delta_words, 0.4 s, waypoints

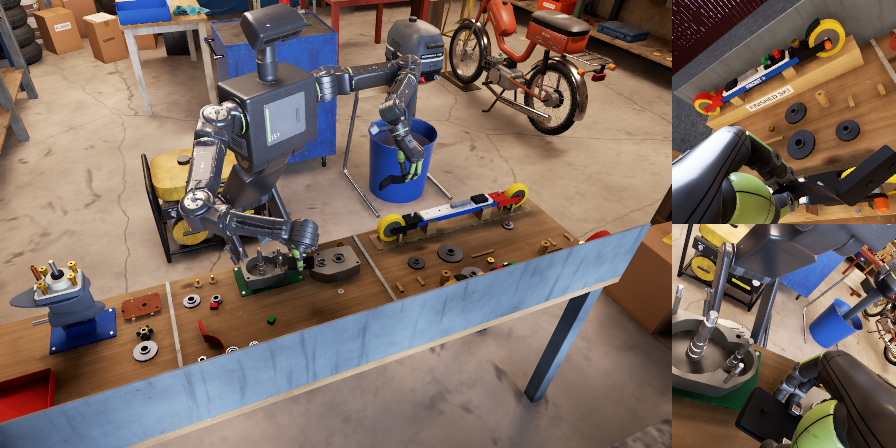R -91 954 990, 0 100 2, -7 -2 100, 37, tips 15 19 124, 24 71 126, 6 71 125, -10 43 56, -22 42 51. L 247 864 1301, 0 100 0, -68 0 73, 0, tips 15 -42 124, 24 -53 126, 6 -54 125, -10 -43 56, -22 -41 51. Base. Camera 1089, 1 64 77, 100 -1 0

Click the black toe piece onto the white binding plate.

R right 5 up 1 away 2 tipaway 0 close 14t501521496i499489498m500490497r500500500l501500501 L right 5 down 2 away 3 tipaway 0t503484494i497509496m499507496r500501500l500500500 B531592560
